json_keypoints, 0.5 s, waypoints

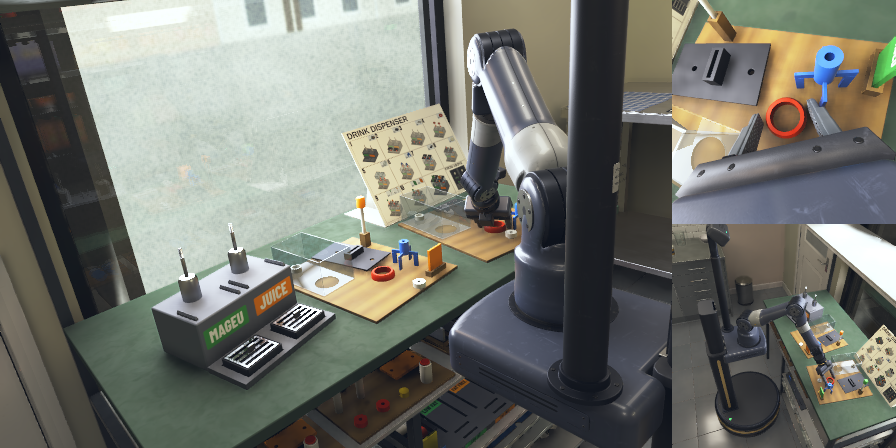R 495 -416 25, 27 -61 -74, -91 -41 1, 66. Base. Camera -348 718 620, 75 -55 -37, -62 -77 -13
{"arm": {"points": [461.8, -342.9, 113.7, 533.7, -398.5, 24.4, 455.5, -434.1, 24.9]}, "base": [0.0, 0.0, 0.000]}

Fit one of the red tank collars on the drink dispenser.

{"arm": {"points": [461.5, -343.1, 113.4, 514.1, -407.5, 24.2, 474.7, -425.5, 24.4]}, "base": [0.0, 0.1, 0.000]}
